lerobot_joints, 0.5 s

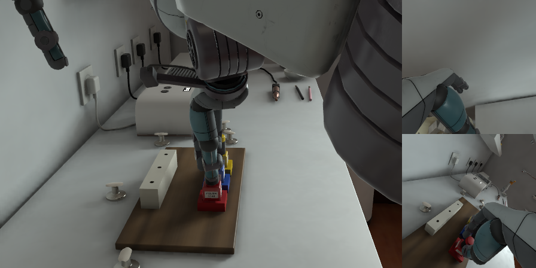R joints 137 29 -117 123 97 -104 -169, 540 -136 89, -1 -2 -100, -20 -98 2, 16, tips 21 39 153, 34 74 155, 9 77 154. L joints 117 24 -65 97 51 -97 62, 819 -22 309, 0 0 -100, -100 0 0, 119, tips 22 14 152, 30 -130 154, 6 -130 154. Torso joints 345. Camera 702 543 408, -20 -91 -35, -97 23 -4
{"right_j1.pos": 136.6, "right_j2.pos": 29.5, "right_j3.pos": -117.1, "right_j4.pos": 122.6, "right_j5.pos": 97.1, "right_j6.pos": -104.2, "right_j7.pos": -169.1, "right_grip.pos": 14, "right_thumb_x.pos": 21.3, "right_thumb_y.pos": 38.9, "right_thumb_z.pos": 153.0, "right_index_x.pos": 33.9, "right_index_y.pos": 74.3, "right_index_z.pos": 154.7, "right_middle_x.pos": 8.7, "right_middle_y.pos": 77.1, "right_middle_z.pos": 154.4, "left_j1.pos": 116.6, "left_j2.pos": 23.7, "left_j3.pos": -65.2, "left_j4.pos": 96.9, "left_j5.pos": 51.4, "left_j6.pos": -97.4, "left_j7.pos": 61.8, "left_grip.pos": 100, "left_thumb_x.pos": 21.6, "left_thumb_y.pos": 13.5, "left_thumb_z.pos": 151.9, "left_index_x.pos": 29.9, "left_index_y.pos": -129.6, "left_index_z.pos": 153.6, "left_middle_x.pos": 5.8, "left_middle_y.pos": -130.2, "left_middle_z.pos": 154.5, "t1.pos": 344.9}

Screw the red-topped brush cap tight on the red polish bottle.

{"right_j1.pos": 133.5, "right_j2.pos": 33.1, "right_j3.pos": -115.0, "right_j4.pos": 112.5, "right_j5.pos": 116.0, "right_j6.pos": -98.6, "right_j7.pos": -141.8, "right_grip.pos": 0, "right_thumb_x.pos": 22.6, "right_thumb_y.pos": 49.9, "right_thumb_z.pos": 149.6, "right_index_x.pos": 32.3, "right_index_y.pos": 70.1, "right_index_z.pos": 152.1, "right_middle_x.pos": 8.8, "right_middle_y.pos": 71.7, "right_middle_z.pos": 151.3, "left_j1.pos": 116.2, "left_j2.pos": 23.7, "left_j3.pos": -65.2, "left_j4.pos": 96.9, "left_j5.pos": 51.2, "left_j6.pos": -97.3, "left_j7.pos": 61.8, "left_grip.pos": 100, "left_thumb_x.pos": 21.6, "left_thumb_y.pos": 13.5, "left_thumb_z.pos": 151.9, "left_index_x.pos": 29.9, "left_index_y.pos": -129.6, "left_index_z.pos": 153.6, "left_middle_x.pos": 5.8, "left_middle_y.pos": -130.2, "left_middle_z.pos": 154.5, "t1.pos": 348.2}
